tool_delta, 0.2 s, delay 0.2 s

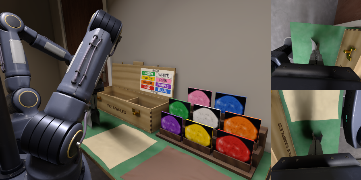R -224 290 802, 0 100 0, -73 0 -69, 2. L -360 289 949, 0 100 0, 73 0 68, 2. Base. Camera 412, -1 25 97, 100 3 0

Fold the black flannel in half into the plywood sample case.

R494487447500500500503 L506512446500500500503 B500500500
